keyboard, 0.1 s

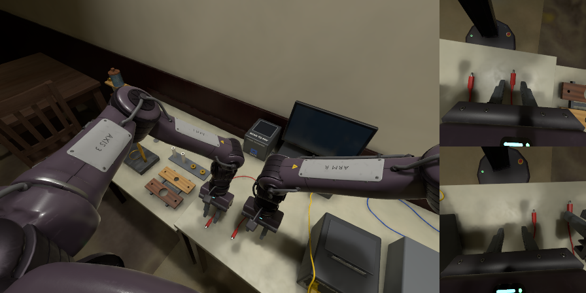R 116 662 238, -10 98 -18, -86 1 52, 38. L -33 700 304, -21 92 -35, -85 0 52, 33. Base. Camera 735, 0 73 68, 100 0 0

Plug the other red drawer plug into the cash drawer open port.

L> a1 f5 s2
